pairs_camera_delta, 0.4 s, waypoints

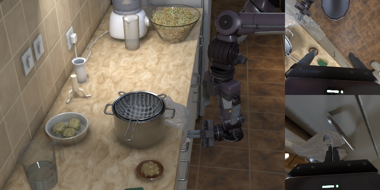R 174 163 1858, -100 4 -7, 4 100 -2, 2. L 235 47 1371, 4 82 56, 57 44 -69, 110. Camera 2029, -4 -82 -56

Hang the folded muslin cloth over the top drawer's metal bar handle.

R: position x=-1 y=+7 z=+6 rotation rx=-8.1 ry=+2.0 rz=+0.9 grip=-2 | L: position x=+0 y=+0 z=+0
